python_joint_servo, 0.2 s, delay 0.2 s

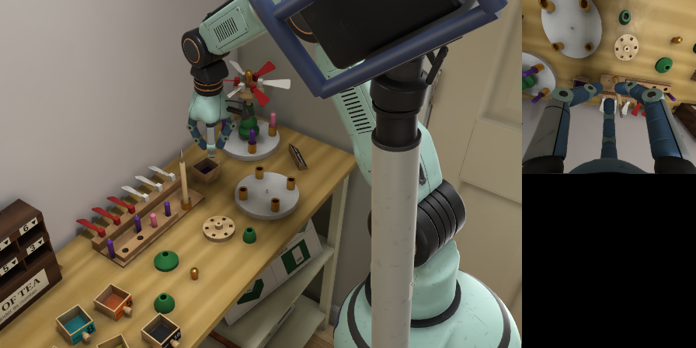R joints 12 22 100 2 51 -80, 470 -100 980, 0 0 -100, 39 92 0, 21, tips 0 -19 146, 16 9 146, -16 9 146. Torso joints 271. Base. Camera -197 725 1815, 41 -63 -65, -83 -55 1
arm.servo_j([0.209, 0.379, 1.745, 0.041, 0.885, -1.404])
arm.gripper.move(0.021)
arm.move_thumb(0.000, -0.019, 0.146)
arm.move_index(0.016, 0.009, 0.146)
arm.move_middle(-0.016, 0.009, 0.146)
torso.move(0.271)
base.move(0.000, 0.000, 0.000)

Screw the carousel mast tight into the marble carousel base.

arm.servo_j([0.131, 0.483, 1.513, 0.031, 1.013, -1.620])
arm.gripper.move(0.023)
arm.move_thumb(0.000, -0.020, 0.146)
arm.move_index(0.017, 0.010, 0.147)
arm.move_middle(-0.017, 0.010, 0.147)
